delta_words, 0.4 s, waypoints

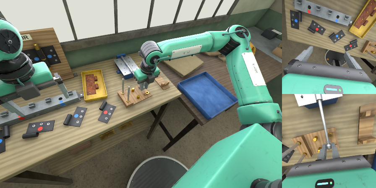R 77 503 422, 0 100 0, 86 0 51, 18. L -250 356 208, 0 100 0, 81 0 59, 110. Base. Camera 552, 10 80 60, 99 -12 0

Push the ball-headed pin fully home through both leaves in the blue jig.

R left 22 up 2 away 38 tipaway 0 close 17 L right 0 tipaway 0 B500500500
